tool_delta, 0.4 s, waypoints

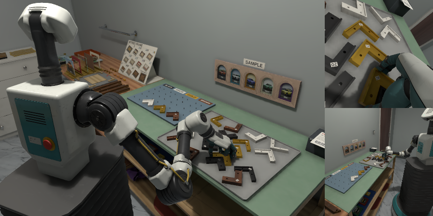R 221 734 881, 3 100 0, 100 -3 -8, 69, tips 15 4 125, 24 88 125, 7 88 125, -10 40 61, -21 39 55. Base. Camera 754, -3 47 88, 100 6 0

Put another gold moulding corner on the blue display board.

R500501467499500499486t502538495i498481499m500482497r499501496l500501497 B500500499
